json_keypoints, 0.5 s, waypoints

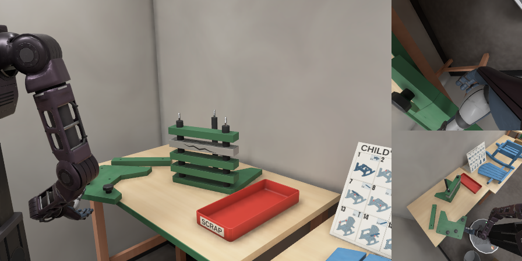R 367 -131 740, 91 -37 16, 13 -10 -99, 79, tips 12 -9 104, 17 83 105, 3 82 105, -11 82 102, -24 78 91. Base. Camera -755 -532 1290, 97 -1 -26, -2 -100 -4
{"arm": {"points": [257.2, -85.9, 720.7, 360.4, -125.8, 788.8, 373.5, -135.6, 690.8], "thumb": [12.4, -9.5, 103.5], "index": [17.3, 83.2, 105.2], "middle": [3.4, 81.8, 105.0], "ring": [-10.9, 81.8, 102.2], "little": [-24.0, 78.2, 90.6]}, "base": [0.0, 0.0, 0.000]}

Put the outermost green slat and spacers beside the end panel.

{"arm": {"points": [232.1, -78.5, 778.7, 335.4, -118.5, 844.4, 347.9, -128.0, 752.1], "thumb": [12.6, -4.6, 104.3], "index": [17.3, 82.3, 105.2], "middle": [3.5, 83.2, 104.9], "ring": [-10.9, 83.3, 101.9], "little": [-23.1, 83.2, 88.4]}, "base": [0.1, -0.2, 0.000]}
